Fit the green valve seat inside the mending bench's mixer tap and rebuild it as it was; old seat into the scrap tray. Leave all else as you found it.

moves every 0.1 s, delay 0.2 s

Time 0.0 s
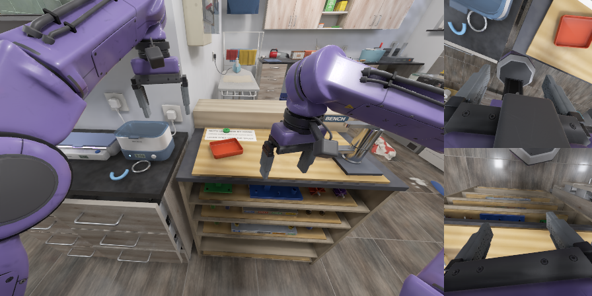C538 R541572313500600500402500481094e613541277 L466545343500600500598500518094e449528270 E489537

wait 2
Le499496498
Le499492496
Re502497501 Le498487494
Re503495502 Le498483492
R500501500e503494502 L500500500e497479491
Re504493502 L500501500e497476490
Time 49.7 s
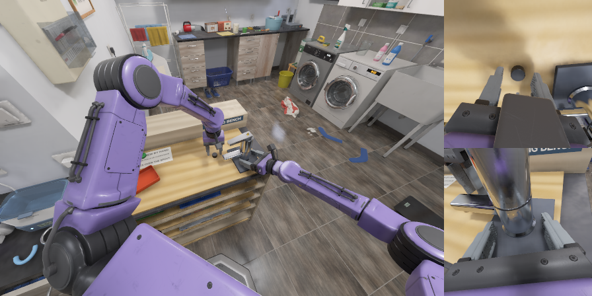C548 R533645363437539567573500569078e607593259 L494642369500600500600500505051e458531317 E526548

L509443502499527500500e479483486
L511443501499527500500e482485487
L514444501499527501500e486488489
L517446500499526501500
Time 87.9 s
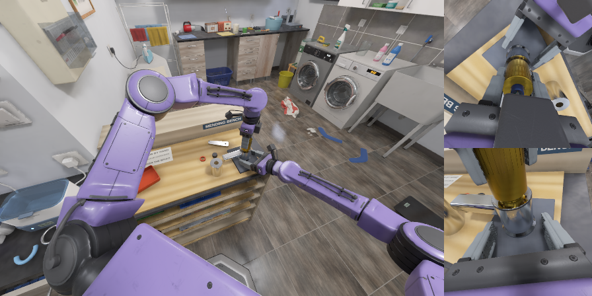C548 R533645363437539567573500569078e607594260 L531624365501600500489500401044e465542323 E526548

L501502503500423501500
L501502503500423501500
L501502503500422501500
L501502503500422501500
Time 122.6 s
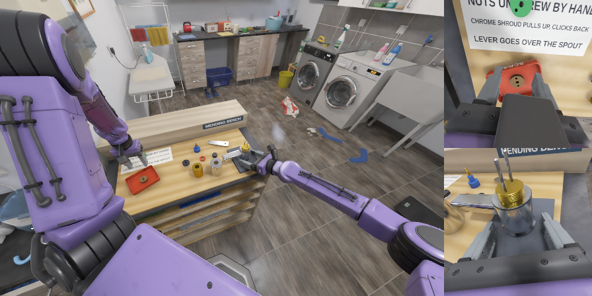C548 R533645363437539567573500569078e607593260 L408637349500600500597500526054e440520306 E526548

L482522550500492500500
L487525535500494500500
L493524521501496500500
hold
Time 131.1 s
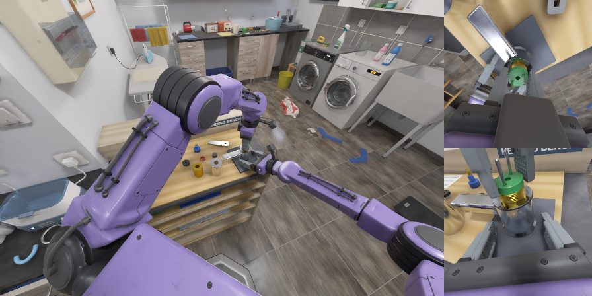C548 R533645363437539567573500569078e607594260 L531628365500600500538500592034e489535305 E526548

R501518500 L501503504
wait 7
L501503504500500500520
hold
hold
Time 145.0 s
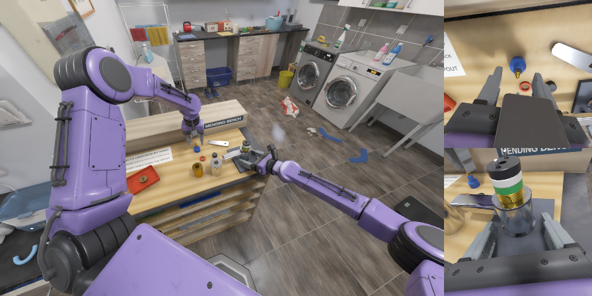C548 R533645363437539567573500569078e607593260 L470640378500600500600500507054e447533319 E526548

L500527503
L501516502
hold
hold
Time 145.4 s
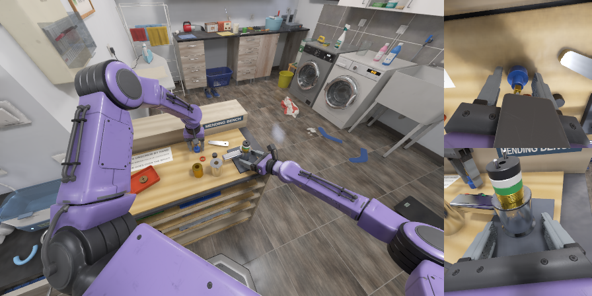C548 R533645363437539567573500569078e607594259 L470650378500600500600500507054e447538322 E526548

hold
hold
L501502503500500500474
hold
hold
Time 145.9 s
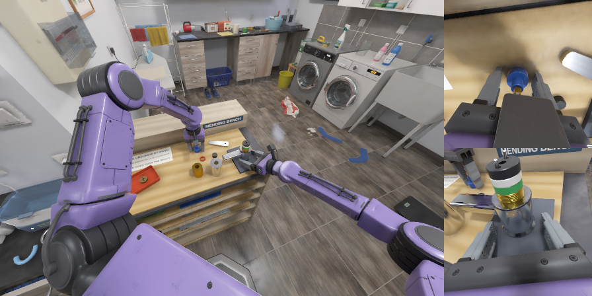C548 R533645363437539567573500569078e607594260 L470651378500600500600500507045e447538322 E526548

hold
L500501503
L501496503499499500500
L502488502499497500500
L507473501499495500500
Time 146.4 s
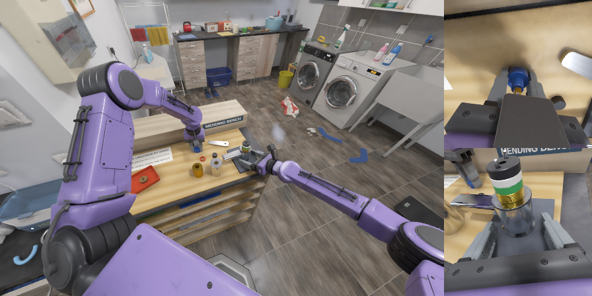C548 R533645363437539567573500569078e607594260 L470650378500600500600500507034e447538322 E526548

L514459500500492500500
L526449498500490500500
L536446495500489500500
L547450493499488500500
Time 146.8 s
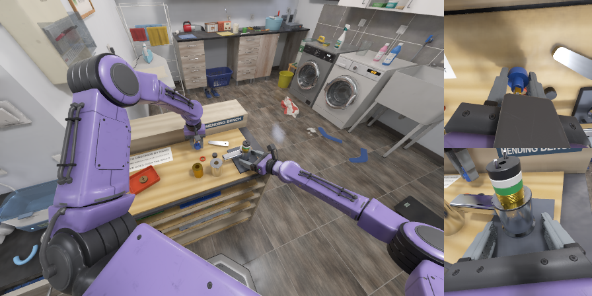C548 R533645363437539567573500569078e607594259 L473639378500600500599500514034e449532318 E526548

L554455491499488500500
L560462491499487500500
L564468490499488500500
L568474489499488500500e536497487
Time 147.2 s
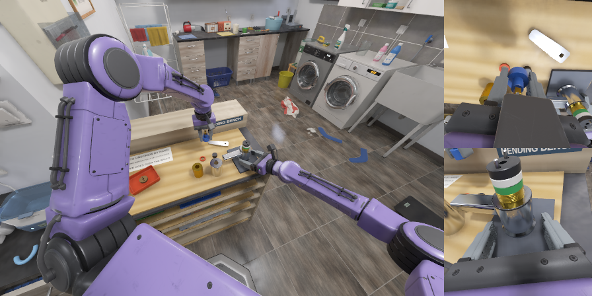C548 R533645363437539567573500569078e607594260 L491622374500600500596500529034e457525311 E526548

L570479488499488500500e537502489
L571485488499487500500e539506491
L571491488500487500500e541510492
L567500488500488500500
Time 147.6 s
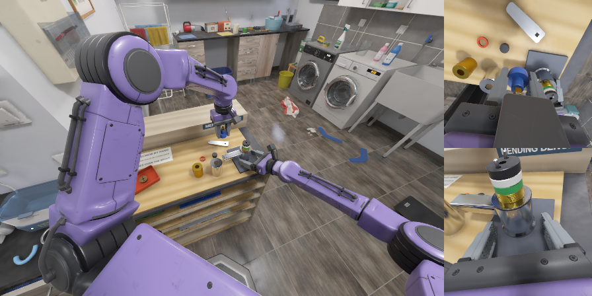C548 R533645363437539567573500569078e607593260 L509615370500600500592500540034e469524307 E526548

L560508489500489500500
L542514494500491499500
L525517498500494499500
L511515501
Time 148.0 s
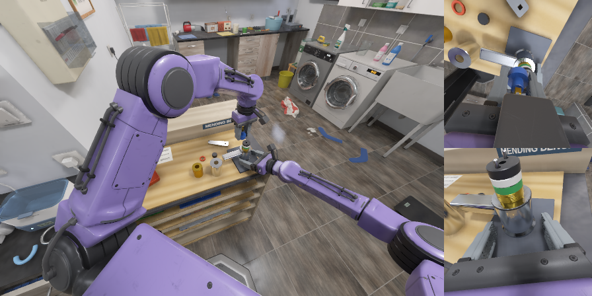C548 R533645363437539567573500569078e607593260 L528615366499600500586501551034e481529306 E526548

hold
hold
hold
hold
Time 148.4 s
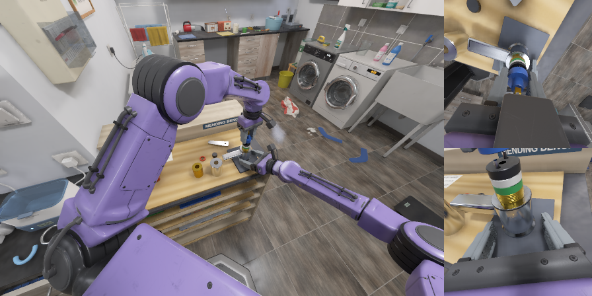C548 R533645363437539567573500569078e607593260 L531619365500600500585500553034e483530306 E526548

hold
L500503503
L500504503
L500506503499499500500
L501508503
L501510504
L501510504
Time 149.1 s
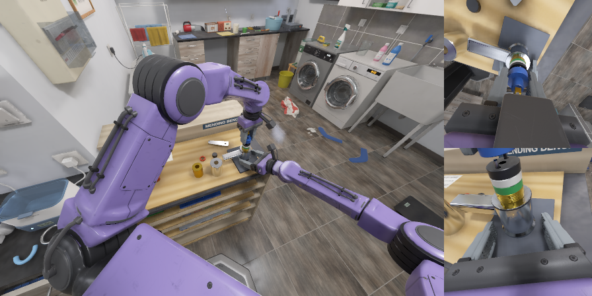C548 R533645363437539567573500569078e607593260 L531619365500600500585500553034e483531306 E526548

L501509503
L501506503
hold
hold
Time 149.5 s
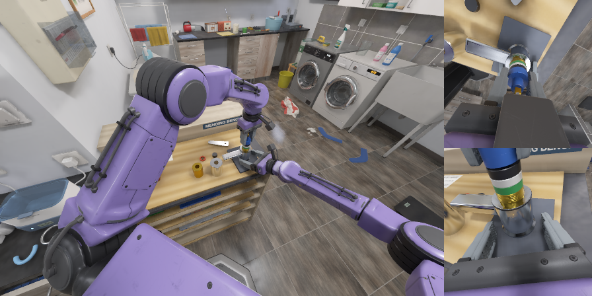C548 R533645363437539567573500569078e607593260 L531621365500600500584500554035e483532307 E526548

L501504503500500500528
hold
hold
hold
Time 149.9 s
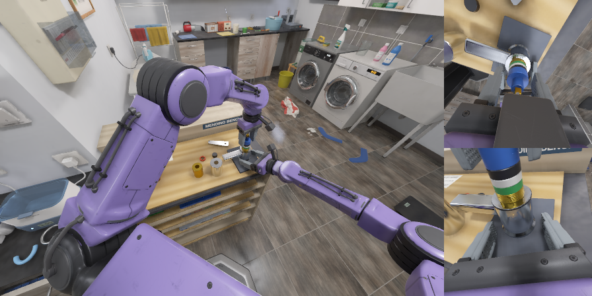C548 R533645363437539567573500569078e607593260 L531622365500600500584500554062e483532307 E526548

L501500503
L501495503
L501486503
L500470503
L498456502499498500500
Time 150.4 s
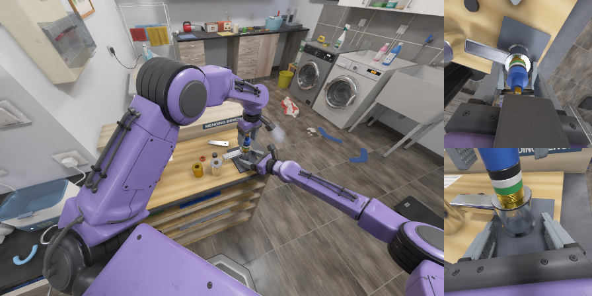C548 R533645363437539567573500569078e607593260 L531620365500600500584500554062e483531306 E526548

L488448498499495500500
L476449493499491500500
L459461486499489501500
L446476480499487501500
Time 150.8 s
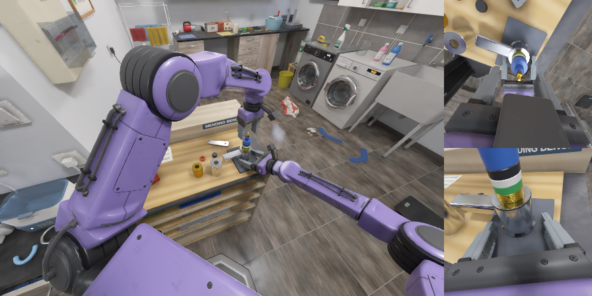C548 R533645363437539567573500569078e607593260 L527604364500600500581500559062e479525302 E526548

L438493476499487501500
L434506475499487500500
L434517475499487500500
L436525475499487500500
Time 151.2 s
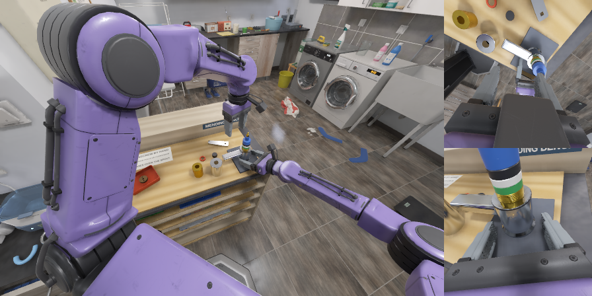C548 R533645363437539567573500569078e607593260 L508600356500600500572500569062e469514292 E526548

L438533476499487501500
L442539477499487501500e478491487
L446546479499487501500
L453551482499487501500
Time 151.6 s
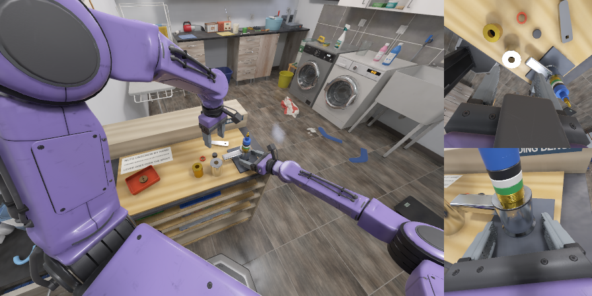C548 R533645363437539567573500569078e607593260 L491608348500600500563500577062e461509285 E526548

L463556486500487501500
L473555491500489501500
L484547496500492501500
L492535499500495500500
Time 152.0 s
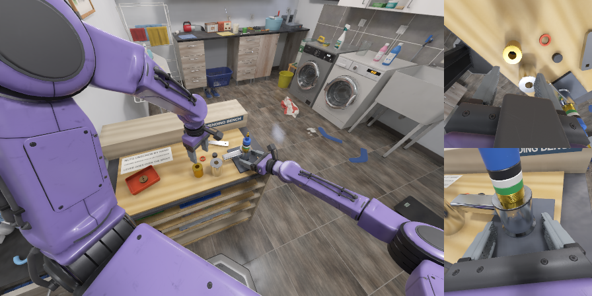C548 R533645363437539567573500569078e608593260 L478624343500600500552500585062e459510288 E526548

L497521501
hold
hold
L501502503
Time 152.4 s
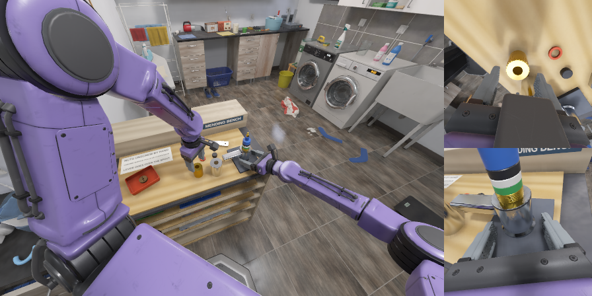C548 R533645363437539567573500569078e607593259 L476632342500600500548500588062e460512293 E526548

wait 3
L501502503
L501507503
L501513503
L500524503
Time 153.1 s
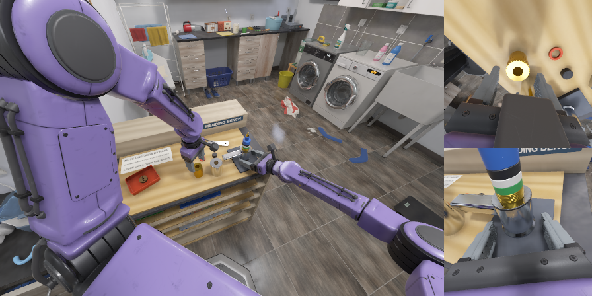C548 R533645363437539567573500569078e607593260 L476633342500600500548500588062e460512293 E526548

L500532503
L500532503
L501527502
L501517502
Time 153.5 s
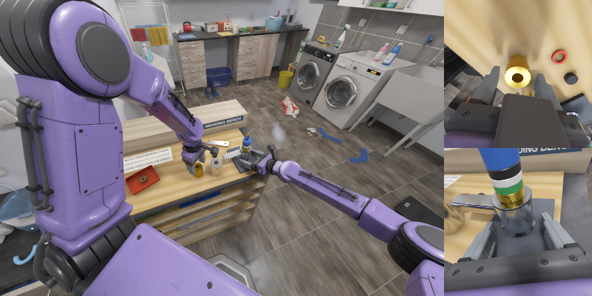C548 R533645363437539567573500569078e607593260 L476641342500600500548500588062e462516299 E526548

hold
hold
hold
L500502503
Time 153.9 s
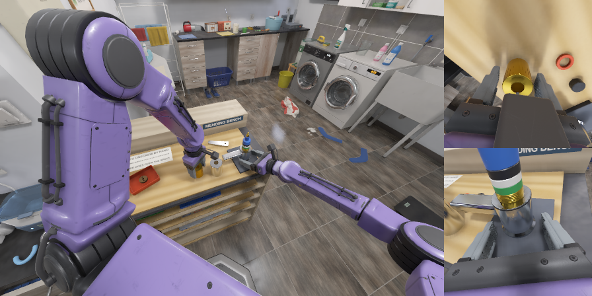C548 R533645363437539567573500569078e607593260 L476644342500600500548500588062e463518301 E526548

hold
L500502503499500500476
hold
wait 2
L501501503
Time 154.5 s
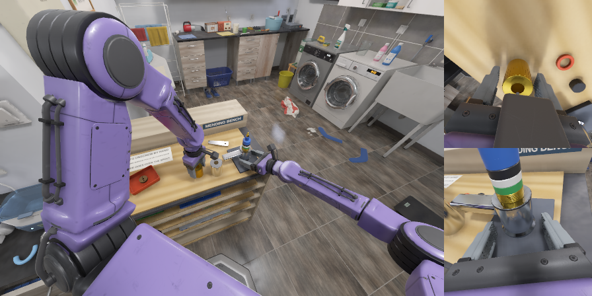C548 R533645363437539567573500569078e607593260 L476645342500600500548500588062e463518302 E526548

hold
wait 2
L501500503
L501495503500499500500
L502486503500498500500
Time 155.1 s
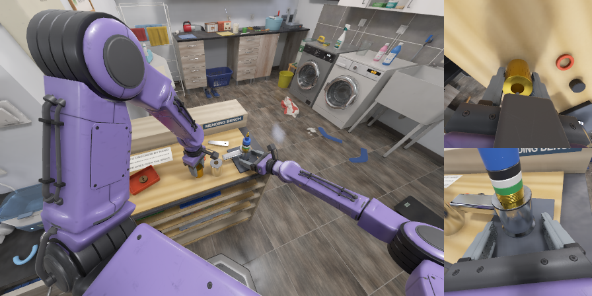C548 R533645363437539567573500569078e607593260 L476644342500600500548500588044e463518302 E526548

L504471504500495500500
L508456506500493501500e495481469
L515443509500492501500e497479463
L522437512499491500500
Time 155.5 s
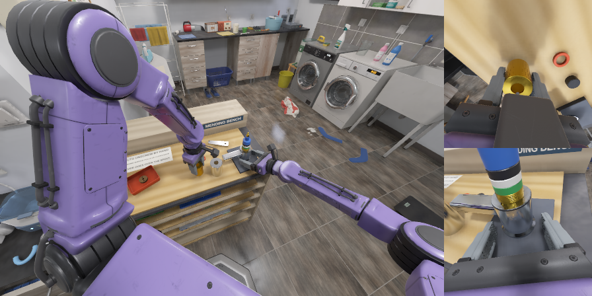C548 R533645363437539567573500569078e607593259 L477637342500600500545500589044e462514296 E526548

L530436515499490500500
L536438518499490500500
L542442520499490500500
L547447523500490500500
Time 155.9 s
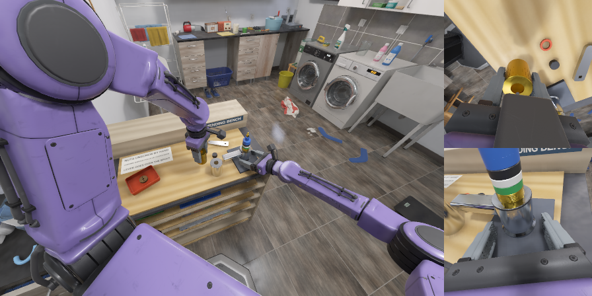C548 R533645363437539567573500569078e607593260 L484617345500600500535500594044e463509285 E526548

L552452525500489500500
L556457527500489500500
L560463528499490500500
L563470529499490500500
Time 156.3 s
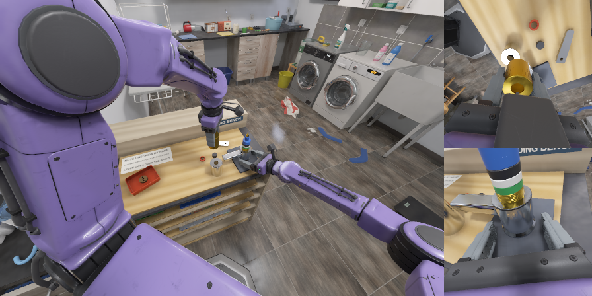C548 R533645363437539567573500569078e607593260 L499601352499600500524500597044e470510283 E526548

L566479530500490500500
L566490530500490499500
L559507527501490499500
L548524523500490499500
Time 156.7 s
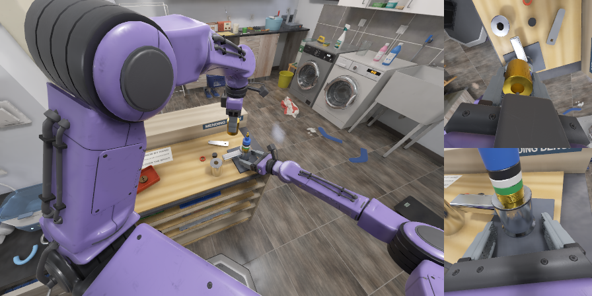C548 R533645363437539567573500569078e607593260 L518592360499600499513501599044e480517290 E526548

L531541516e519527521
L516549511500495500500e508520519
L506546507e502513514
L501537504
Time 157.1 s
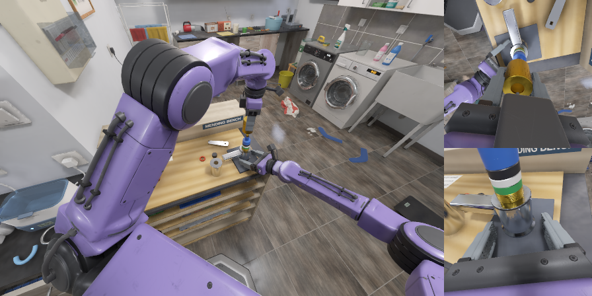C548 R533645363437539567573500569078e607593259 L531601365499600499505501600044e487526298 E526548

L500523503
hold
hold
hold
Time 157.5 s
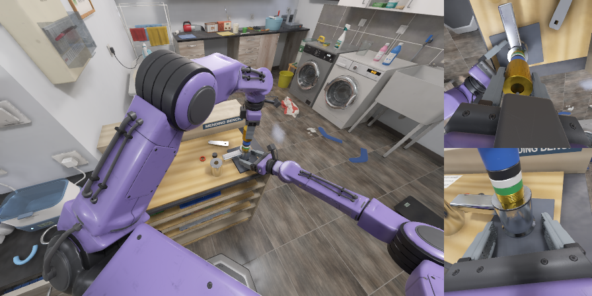C548 R533645363437539567573500569078e607593259 L531610365499600500503500600044e487529300 E526548

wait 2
L500502504
L500504503
L500506503
L501508503
L501509503
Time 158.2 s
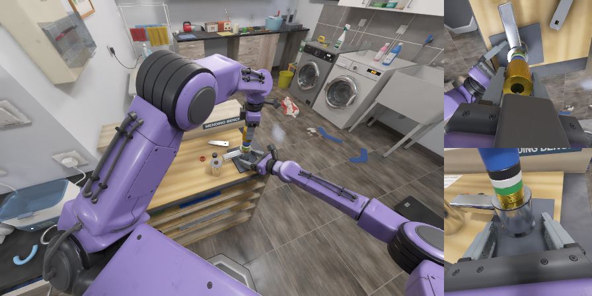C548 R533645363437539567573500569078e607593260 L531611365499600500503500600044e487529300 E526548

L501509503
L501509503
L500510503
L500510503
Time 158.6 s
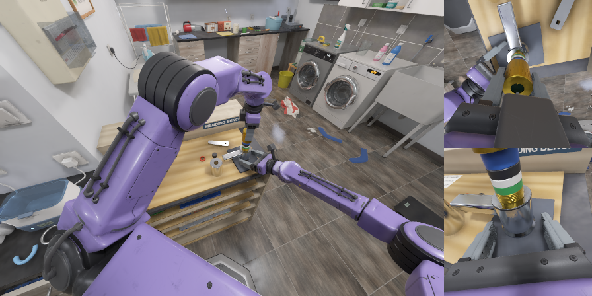C548 R533645363437539567573500569078e607593259 L531613365499600500503500600044e488529301 E526548

L500510503
L501510503
L501510503500500499500
L501510503
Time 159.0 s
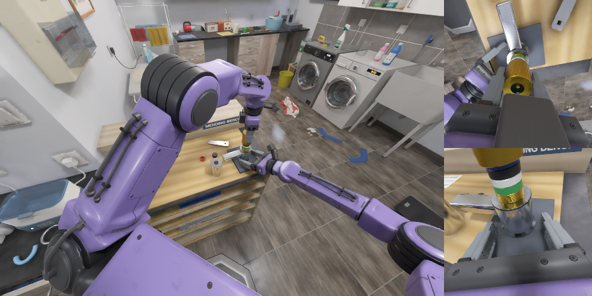C548 R533645363437539567573500569078e607593260 L531615365499600500504500600044e488530301 E526548

L500509503
L500509503
L500509503
L501509503
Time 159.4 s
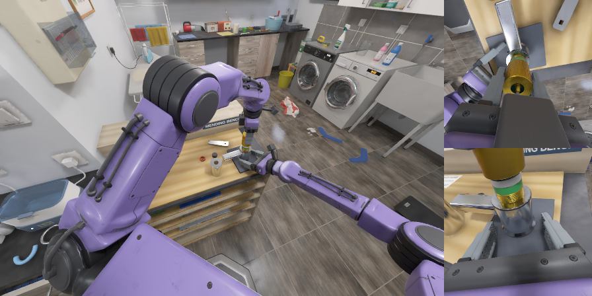C548 R533645363437539567573500569078e607593260 L531618365500600500504500600044e488531302 E526548

L501510503
L501510503
L501510503
L501510503
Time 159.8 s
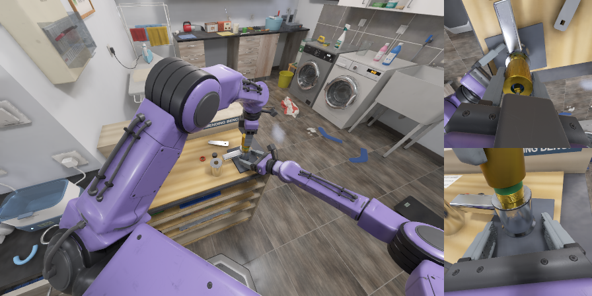C548 R533645363437539567573500569078e607593260 L531620365500600500504500600044e489532302 E526548

L500509503
L500509503
hold
L501505503
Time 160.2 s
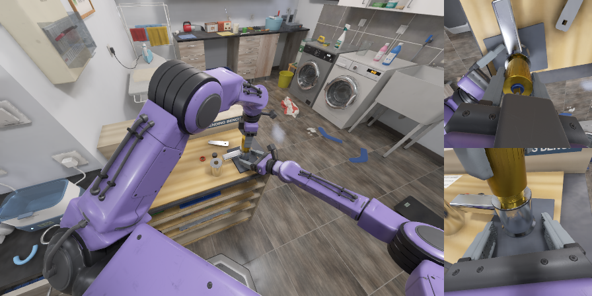C548 R533645363437539567573500569078e607593260 L531623365500600500504500600045e489532303 E526548

hold
hold
L501505503500520501500
L501505503500541501500
L501505503500561500500
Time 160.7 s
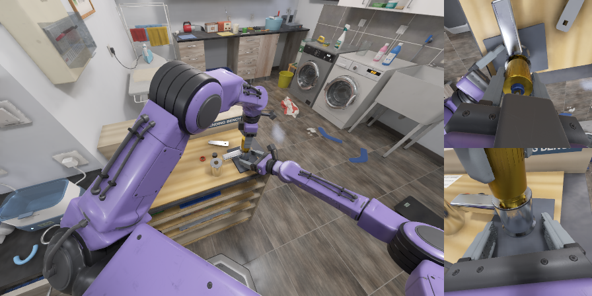C548 R533645363437539567573500569078e607593260 L531623365500600500506500600044e489533303 E526548

L501505503500571500500
L501505504500576500500
L501505504500578500500
L501505504500578500500
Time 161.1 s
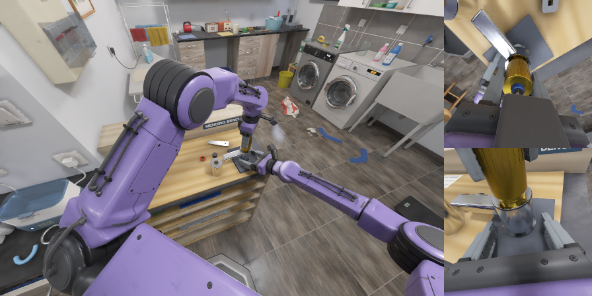C548 R533645363437539567573500569078e607593260 L531623365500600500568500573044e484532307 E526548

L501505504500576500500
L501504504500563500500e482505515
L501504504500548500500e485505513
L501504504500535500500
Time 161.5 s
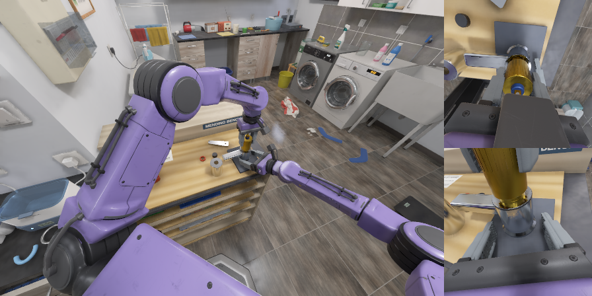C548 R533645363437539567573500569078e607593260 L531623365500600500600500502044e479533312 E526548

L501504504500529500500
L501504504500527500500
L501504504500529500500
L501504504500542500500
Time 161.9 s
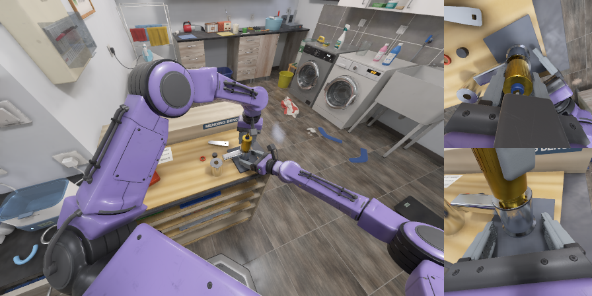C548 R533645363437539567573500569078e607593260 L531623365500600500594500467044e475534314 E526548

L501504504499557500500
L501504504499569500500
L501504503499575500500e481515517
L501504503499577500500e481516517
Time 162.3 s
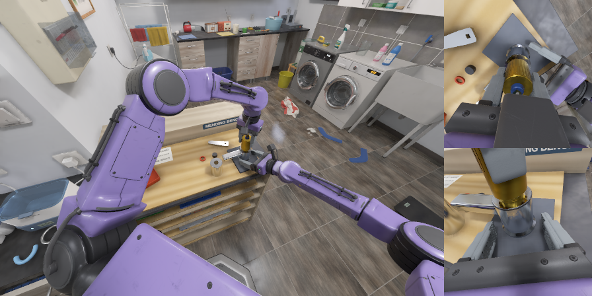C548 R533645363437539567573500569078e607593260 L531623365500600500573500431044e471536317 E526548

L501504503499578500500e481518516
L501504503499578500500e483518515
L501504503499578500500e484519514
L501504503500578500500e486519514
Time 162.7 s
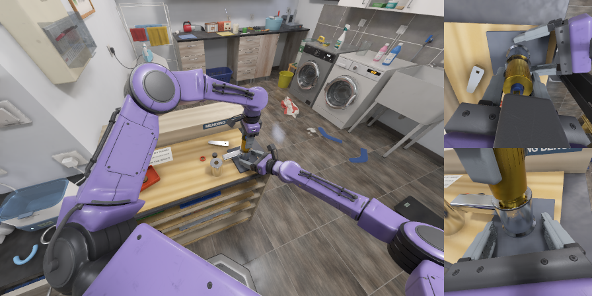C548 R533645363437539567573500569078e607593260 L531623365500600500489500401044e466541322 E526548

L501504503499579500500e487520513
L501504503499579500500e488521512
L501504503500579500500e489520511
L501504503499578500500e490521510
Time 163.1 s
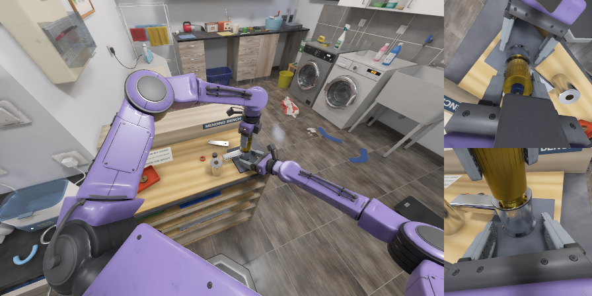C548 R533645363437539567573500569078e607593260 L531623365500600500426500433044e461546326 E526548

L501504503499578500500e491521509
L501504503499578500500e492522509
L501504503499576500500e493521508
L501504503499563500500
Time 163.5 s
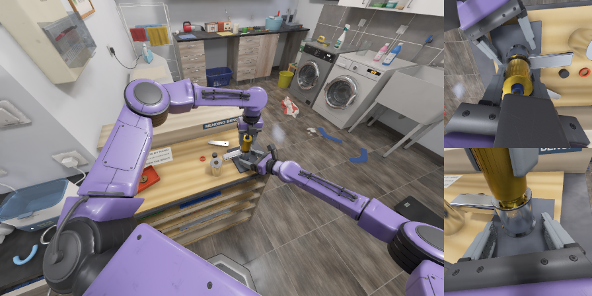C548 R533645363437539567573500569078e607593260 L531623365500600500401500510044e458552329 E526548

L501504503499548500500
L501504503500535500500
L501504503500529500500
L501504503499527500500
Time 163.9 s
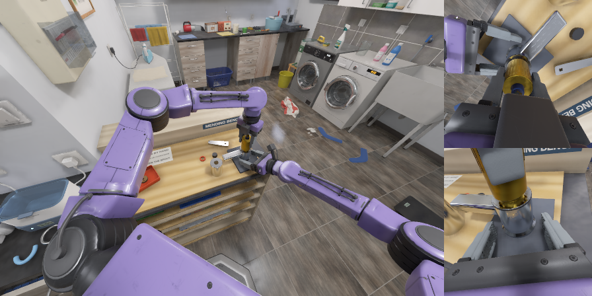C548 R533645363437539567573500569078e607593260 L531623365500600500427500569044e456557330 E526548

L501504503499529500500
L501504503499539500500e498512503
L501504503499548500500e498515504
L501504503499541500500
